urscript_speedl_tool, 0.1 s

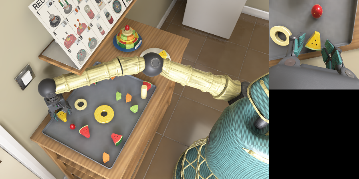R -361 1132 590, 1 100 0, -85 1 -53, 65. Camera 2036, 1 84 54, 100 -1 0

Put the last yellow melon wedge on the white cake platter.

speedl(in_tool([0.001, 0.004, 0.023, 0.00, 0.00, 0.00]), a=5)
rq_move(108)
